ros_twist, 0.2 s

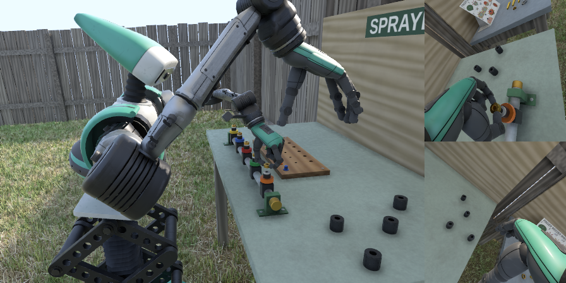R 453 -398 356, 1 0 -100, 100 0 1, 96, tips 15 -12 123, 21 106 124, 4 106 125, -13 107 122, -28 104 102. L 464 -82 123, 0 0 -100, -62 79 0, 8, tips 18 -30 107, 18 -62 108, 7 -45 63, -10 -43 56, -22 -41 51. Base. Camera 217 -890 485, 9 95 -31, 99 -11 -5

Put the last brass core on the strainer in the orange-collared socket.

right_twist: {linear: {x: 0.000, y: 0.000, z: 0.000}, angular: {x: 0.00, y: 0.00, z: 0.00}}
right_gripper: {position: 0.096}
right_thumb: {thumb_x: 0.000, thumb_y: 0.000, thumb_z: 0.000}
right_index: {index_x: 0.000, index_y: 0.000, index_z: 0.000}
right_middle: {middle_x: 0.000, middle_y: 0.000, middle_z: 0.000}
right_ring: {ring_x: 0.000, ring_y: 0.000, ring_z: 0.000}
right_little: {little_x: 0.000, little_y: 0.000, little_z: 0.000}
left_twist: {linear: {x: -0.001, y: 0.001, z: -0.042}, angular: {x: -0.09, y: -0.10, z: 0.00}}
left_gripper: {position: 0.000}
left_thumb: {thumb_x: 0.000, thumb_y: 0.000, thumb_z: 0.000}
left_index: {index_x: 0.000, index_y: 0.000, index_z: 0.000}
left_middle: {middle_x: 0.000, middle_y: 0.000, middle_z: 0.000}
left_ring: {ring_x: 0.000, ring_y: 0.000, ring_z: 0.000}
left_little: {little_x: 0.000, little_y: 0.000, little_z: 0.000}
cmd_vel: {linear: {x: 0.000, y: 0.000}, angular: {z: 0.00}}
